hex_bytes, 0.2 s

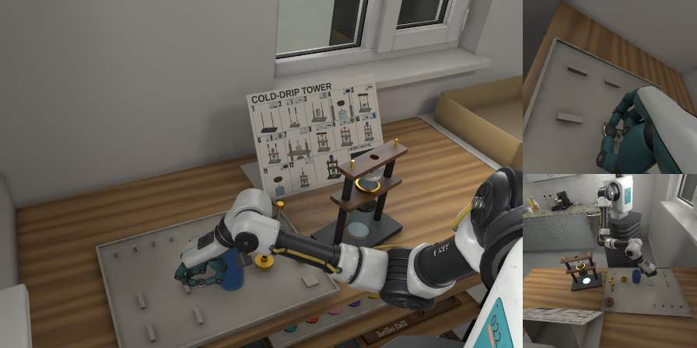R -101 774 639, 0 100 0, -100 0 -5, 7, tips 18 32 106, 18 63 108, 6 44 63, -10 42 56, -22 41 51. Base. Camera 825, 2 60 80, 100 -4 0

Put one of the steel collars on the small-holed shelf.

7957B45BD7FC801904FFF80080080080080080080080D7FA800800800800800800800800800
